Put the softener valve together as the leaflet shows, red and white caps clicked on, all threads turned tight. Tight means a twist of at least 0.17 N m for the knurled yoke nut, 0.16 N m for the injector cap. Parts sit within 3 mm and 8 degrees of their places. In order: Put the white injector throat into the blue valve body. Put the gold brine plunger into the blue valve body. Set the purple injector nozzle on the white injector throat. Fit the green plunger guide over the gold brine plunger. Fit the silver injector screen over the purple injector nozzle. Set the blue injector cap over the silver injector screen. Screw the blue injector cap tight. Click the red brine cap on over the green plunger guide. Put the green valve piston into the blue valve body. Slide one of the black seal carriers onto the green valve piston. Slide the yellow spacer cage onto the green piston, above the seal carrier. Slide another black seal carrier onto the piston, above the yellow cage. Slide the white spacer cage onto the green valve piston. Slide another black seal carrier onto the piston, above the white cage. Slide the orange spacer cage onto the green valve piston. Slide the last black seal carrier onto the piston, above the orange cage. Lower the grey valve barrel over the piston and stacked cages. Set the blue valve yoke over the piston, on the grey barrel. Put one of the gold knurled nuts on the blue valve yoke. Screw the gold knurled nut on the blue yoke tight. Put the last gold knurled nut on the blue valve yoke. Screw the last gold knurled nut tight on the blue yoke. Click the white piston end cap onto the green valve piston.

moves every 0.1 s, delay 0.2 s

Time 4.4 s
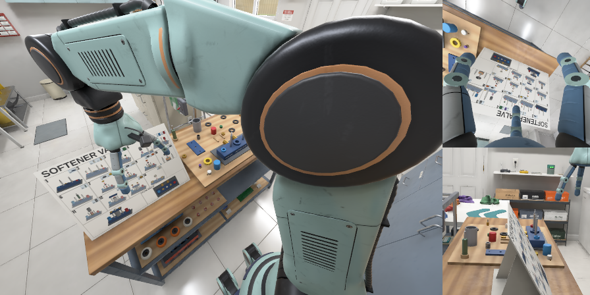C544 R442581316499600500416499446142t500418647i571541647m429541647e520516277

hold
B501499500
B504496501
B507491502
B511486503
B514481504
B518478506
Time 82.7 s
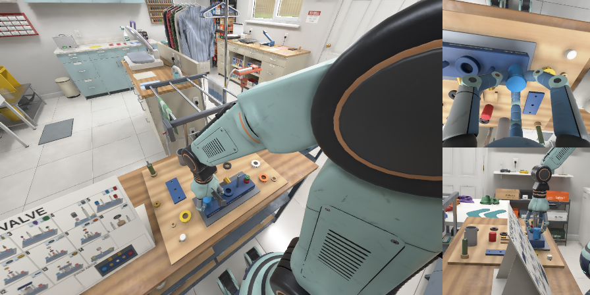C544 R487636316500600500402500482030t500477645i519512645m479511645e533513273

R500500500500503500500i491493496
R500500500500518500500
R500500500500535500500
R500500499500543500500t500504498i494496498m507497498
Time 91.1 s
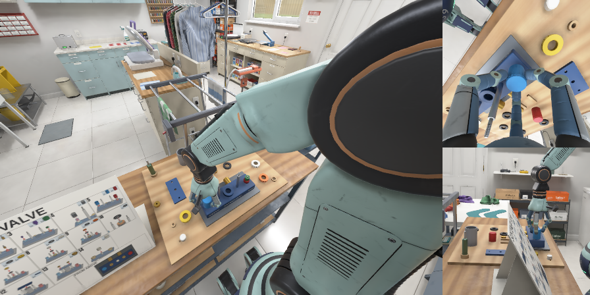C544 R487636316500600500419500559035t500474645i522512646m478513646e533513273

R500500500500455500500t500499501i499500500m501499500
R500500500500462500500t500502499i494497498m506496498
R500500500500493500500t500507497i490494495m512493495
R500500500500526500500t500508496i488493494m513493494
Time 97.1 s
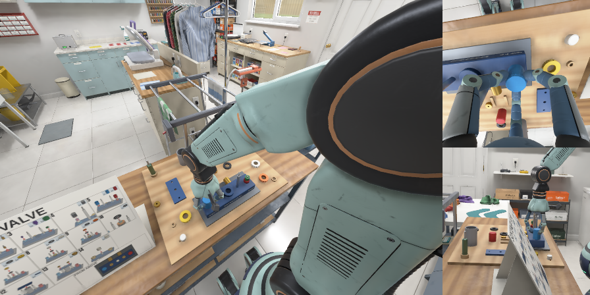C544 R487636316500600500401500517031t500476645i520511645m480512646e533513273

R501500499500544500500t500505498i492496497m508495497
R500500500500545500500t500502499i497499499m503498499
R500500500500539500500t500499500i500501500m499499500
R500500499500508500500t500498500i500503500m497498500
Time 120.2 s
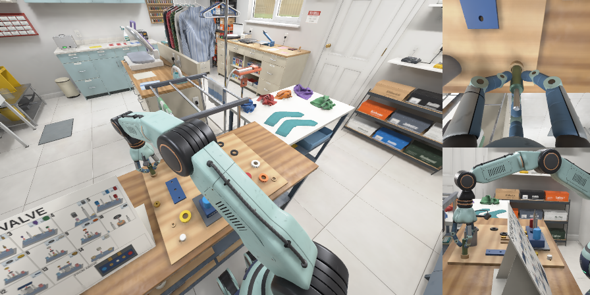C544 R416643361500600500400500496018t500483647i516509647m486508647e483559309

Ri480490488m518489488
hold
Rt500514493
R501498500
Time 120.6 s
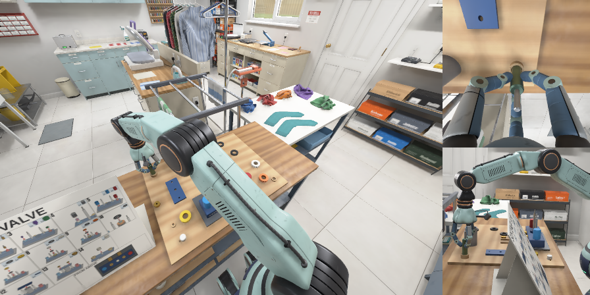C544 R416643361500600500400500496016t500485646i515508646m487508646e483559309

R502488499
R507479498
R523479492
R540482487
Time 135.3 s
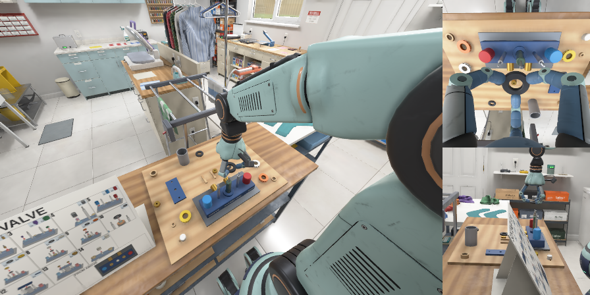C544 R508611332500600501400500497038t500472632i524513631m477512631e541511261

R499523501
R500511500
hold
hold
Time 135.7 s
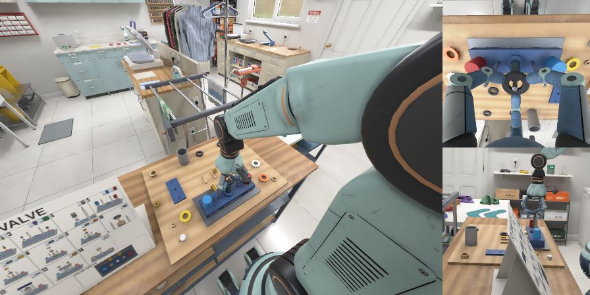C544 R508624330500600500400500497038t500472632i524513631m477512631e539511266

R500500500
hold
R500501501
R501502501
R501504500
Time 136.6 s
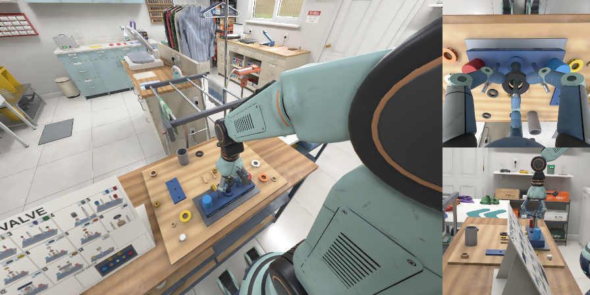C544 R508626330500600500400500497038t500472632i524513631m477512631e538511267

hold
hold
R500501500
R500508500
R500516500
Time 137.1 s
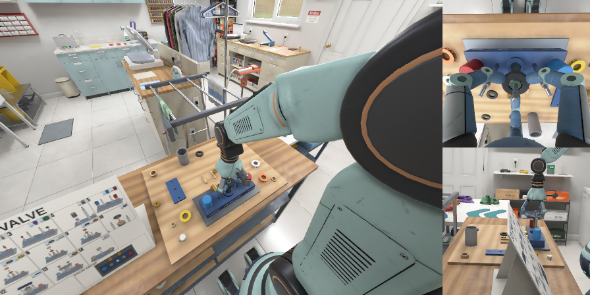C544 R508628330500600500400500497038t500472632i524512631m477512632e538512268

R500520500
R500521500
R500518500
R500514500
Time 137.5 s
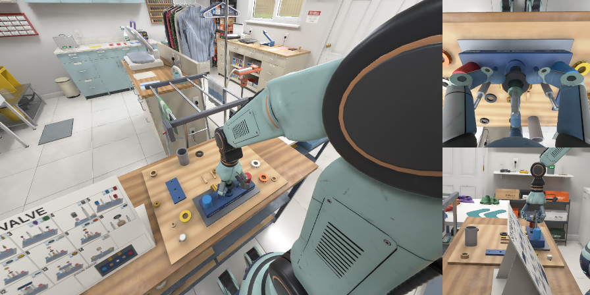C544 R508634330500600500400500497038t500472632i524512631m477512632e536512272

R500508500
hold
hold
hold
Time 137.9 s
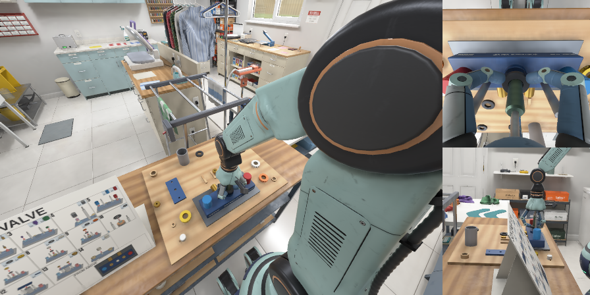C544 R508640330500600500400500497038t500472632i524512631m477512632e534513277

Rt500505498i493496497m507496497
Rt500501500i499500500m501500500
Rt500498500i502501500m498501500
Rt500496501i504502501m496501500
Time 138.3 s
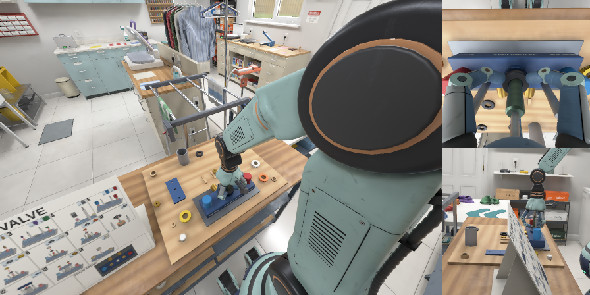C544 R508640330500600500400500497038t500472632i524512632m477512632e534513277

Rt500493504i507504505m493503504
Rm494504505
Rt500497503i503503503
Rm499502501
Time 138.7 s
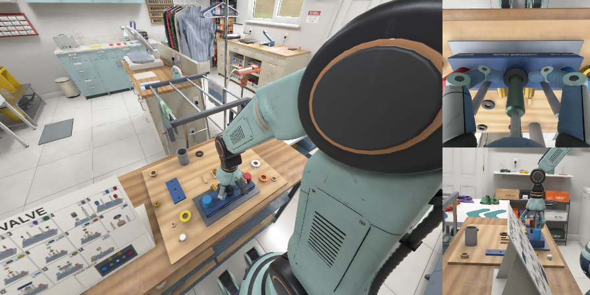C544 R508640330500600500400500497050t500466635i529515635m471515635e534513277

hold
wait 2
R500488500
R500475500
R501463500
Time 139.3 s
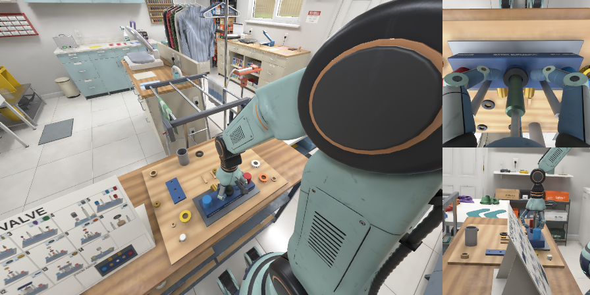C544 R508640330500600500400500497055t500464637i530517637m469517637e534513277

R500455499
R495451497500500500500
R490454495500501500500t500502498i499499498m502499498
R484471493500508500500t500504497i497498499m504498499
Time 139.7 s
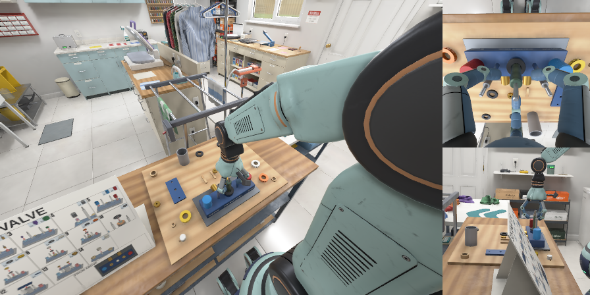C544 R508625330500600500400500497055t500464637i530517637m469518637e539511266

R480492491500514500500t500502498i500501500m501500500
R475507489499517500500t500503499i496498499m504498499
R472513487499518500500t500506498i491495497m508495497
R470516486500518500500t500509496i488493494m512493494
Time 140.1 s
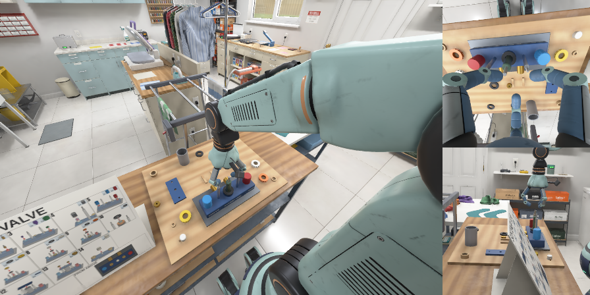C544 R503612327500600501400500505050t500467635i529516635m471516636e543510260

R469516485500518501500t500497501i504502500m496502500
R469516485500518501500
R469516485500518501500t500493502
R469516485500518501500
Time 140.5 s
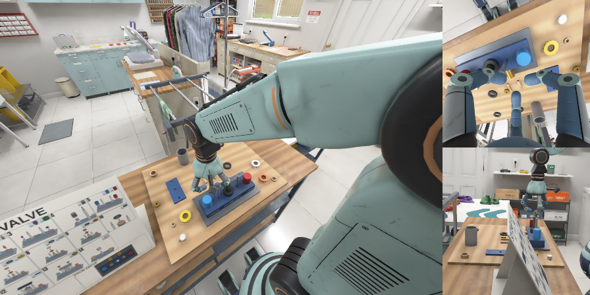C544 R491618321500600500405500531032t500474632i520512632m480511632e540511266

R470516485500518501500m499501500
R473516487500518501500
R477517489500517501500
R480524489499513501500
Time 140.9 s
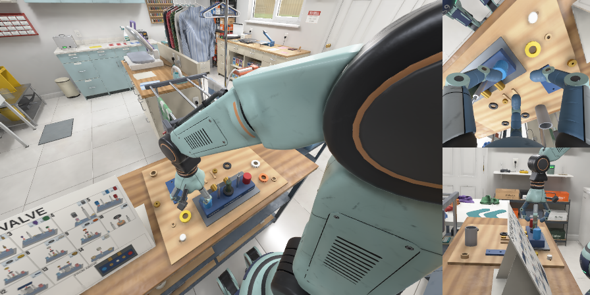C544 R477625315500600500417500555051t500466634i529517634m471516635e533513272

R482532491499509501500
R487539494500505500500
R494540497
R499533499500500501500
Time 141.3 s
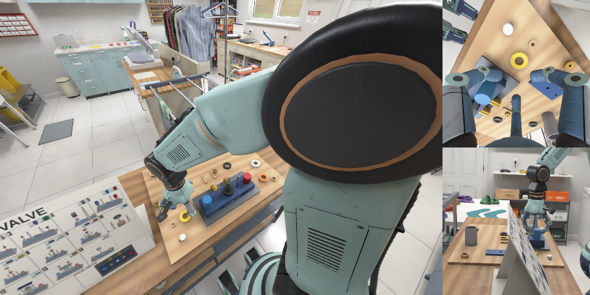C544 R467634310500600500431500572051t500466634i529517634m471517634e523516278

R500523500
R500512500
hold
hold
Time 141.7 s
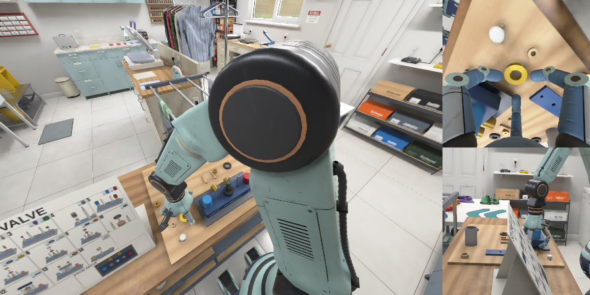C544 R464650309500600500433500575051t500466634i529517634m471517634e514520283

hold
R501507500
R501514500
R500515500
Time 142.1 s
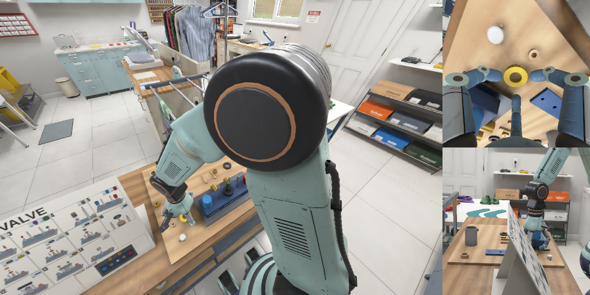C544 R464651309500600500433500574051t500466634i529517634m471517634e513521284

R500512500
R500507500
hold
hold
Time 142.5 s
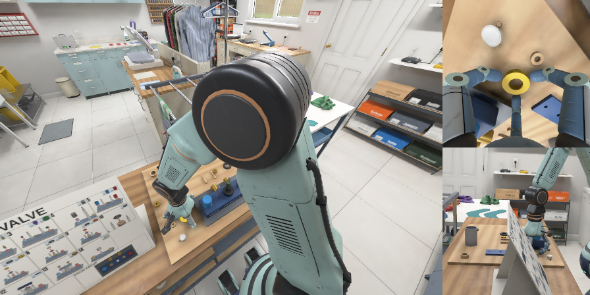C544 R465657308500600500433500574051t500466634i529517634m471517634e509523286

Rt500506498i496498498m504497498
hold
Ri496498499m504498499
Rt500501500i495497500m505498500
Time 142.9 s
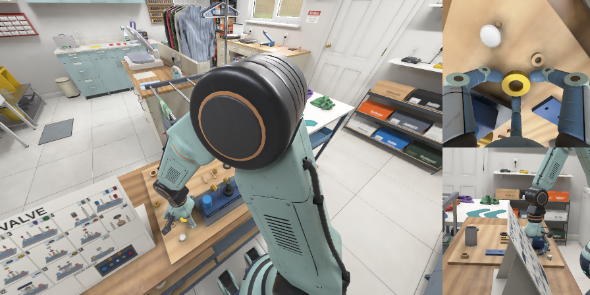C544 R465658308499600500433500574046t500469633i527516633m473515633e509523286

Rt500498500i496498498m504498498
Rt500503499i491495495m509495495
Rt500509496i486493491m513492491
Rm514493492
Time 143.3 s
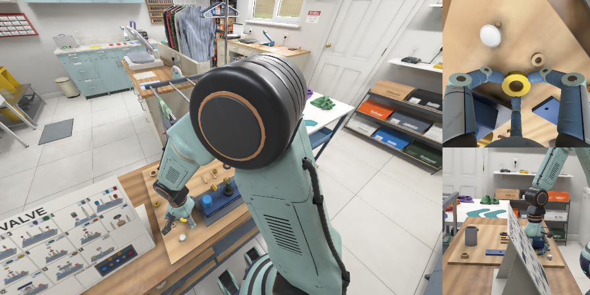C544 R465658308499600500433500574042t500470633i525514633m475514633e509523286

Ri487494493m513494493
hold
hold
R500488500
R501474500
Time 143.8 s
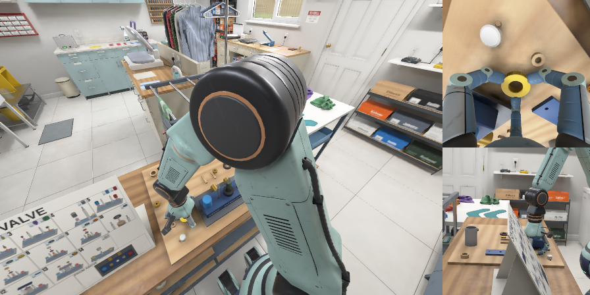C544 R465658308499600500433500574039t500471633i524513631m476513631e509523286

R505462502
R510456504500499500500
R514461506500494500500
R517470508499487499500m512493494
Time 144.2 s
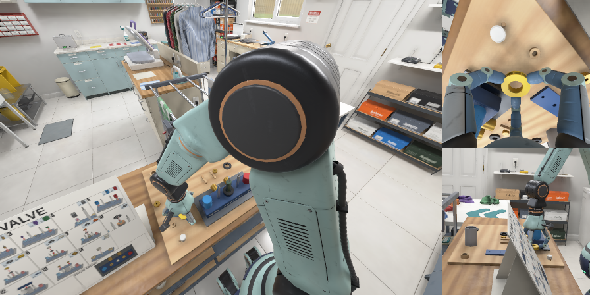C544 R465650309499600500433499574039t500471632i524513631m476513631e516519282

R522474511499484499500
R527474514499483499500
R530473514500482499500
R531472515500482500500
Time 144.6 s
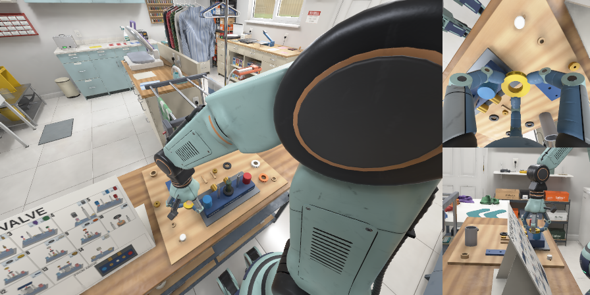C544 R472634312499600500424500565039t500471633i524513631m476513631e529514275

R531473515499482499500
R531473515499482499500t500509496i488493494
R531473515500482499500
R531473515500482499500
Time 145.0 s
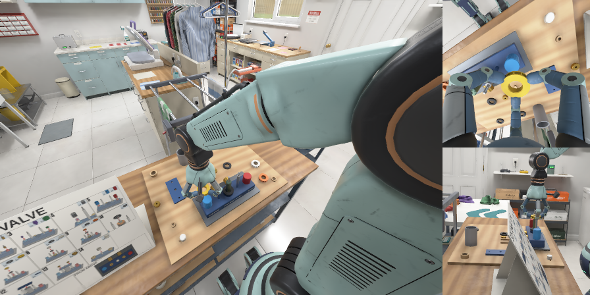C544 R486621319499600499408500539039t500471633i524513631m476513631e538511268

R529475514500482499500
R526480513500483499500
R524495513500486498500
R521512511500489498500
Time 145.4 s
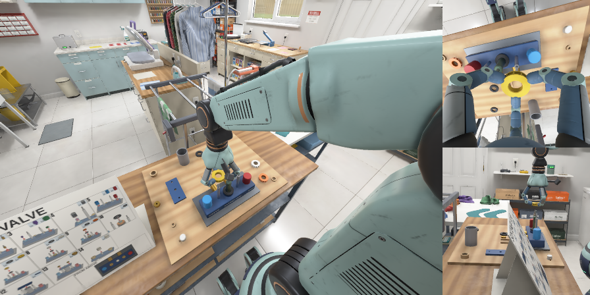C544 R500609325500600498401500513039t500471633i524513631m476513631e543510260

R512529507500494499500
R504539502
R500535500
R500524500500500500500
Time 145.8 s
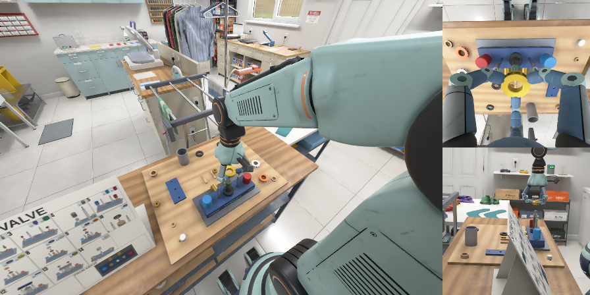C544 R508611329501600498400501497039t500471633i524513631m476513631e541511261

R500512500t500509495m511492494
hold
hold
hold
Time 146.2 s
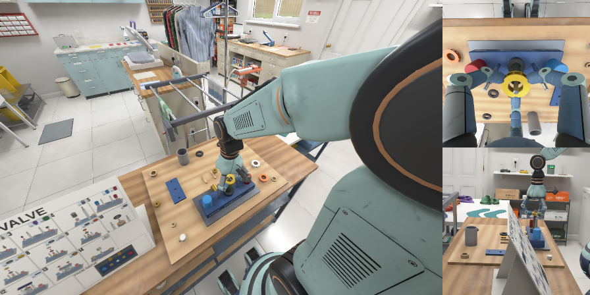C544 R508624329502600498400501497039t500471633i524513631m476513631e538511267

R500501500
R500502501
R500504501
R500505500
R500506500
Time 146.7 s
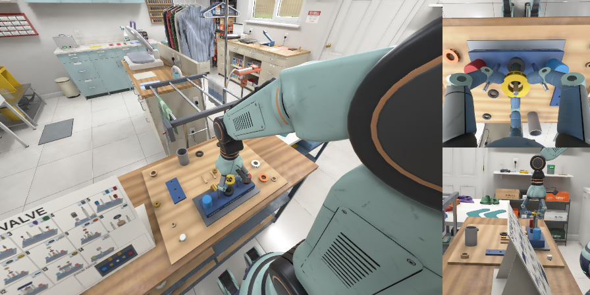C544 R508625329501600498400501497039t500471632i524513631m476512631e538511267

R500506500
R500505500
hold
R500501500
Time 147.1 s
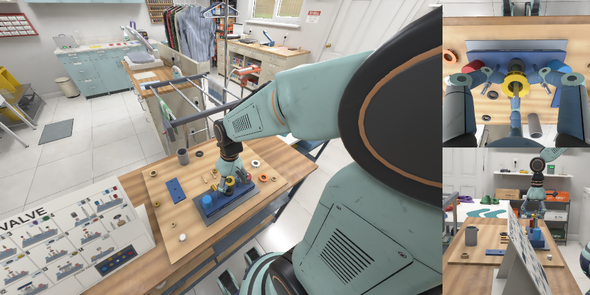C544 R508627330502600498400501497039t500471632i524513631m476512631e538512269

hold
hold
R500508500
R500516500
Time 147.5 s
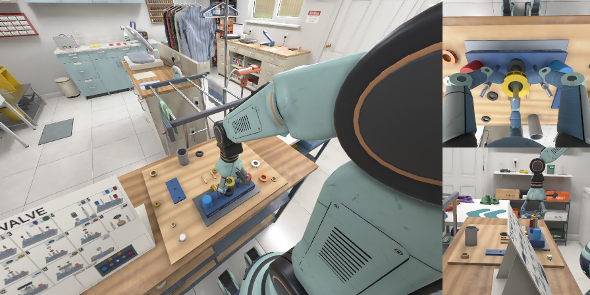C544 R508628329502600498400501497039t500471632i524513631m476512631e537512269

R500521500
R500521500
R500519500
R500514500
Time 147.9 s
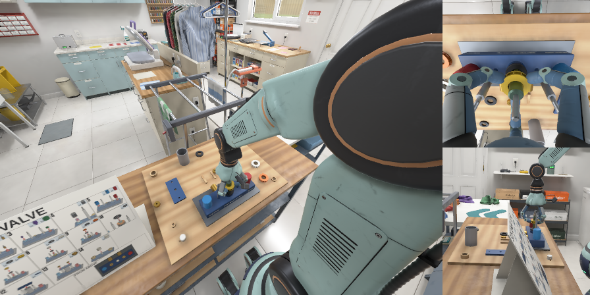C544 R508635329502600498400502497039t500471632i524513631m476512631e535513273

R500508500
hold
hold
Ri489493495m511492495
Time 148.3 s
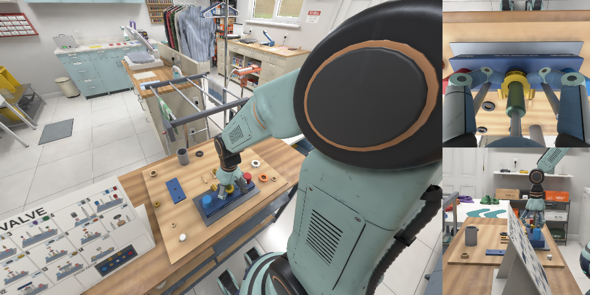C544 R508640330502600498400502497039t500471632i524513631m476512631e533514278

Rt500507496i491495496m508494496
Rt500502499i497498499m503498499
Rt500499500i501500500m499501500
Rt500497500i503502500m498502500
Rt500495502i504502502m496502502
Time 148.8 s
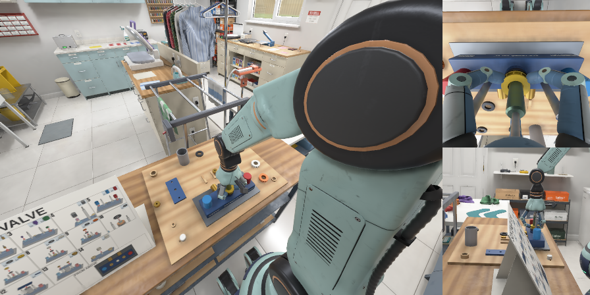C544 R508640330502600498400501497040t500471632i524513632m476512632e533514278

Rt500494504i506504505m494504505
Rt500496504i504503504m496503504
Rt500499502
Rm500501501
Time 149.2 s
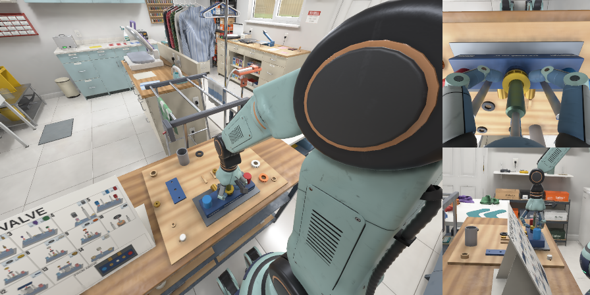C544 R508640330502600498400501497048t500467634i528515633m472514633e533514278

hold
hold
hold
R500488500
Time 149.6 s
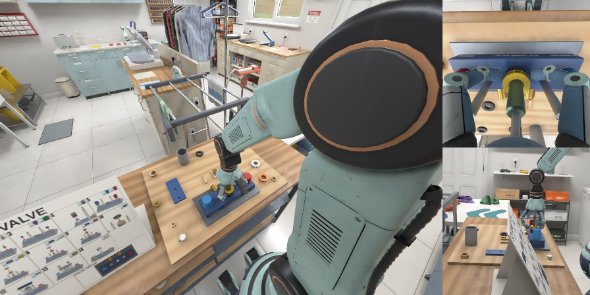C544 R508640330502600498400501497054t500465637i531517636m469517637e533514278

R500474500
R500461500
R500454502t500502498i498500498m502499497
R499458514t500504499i496498499m504498499
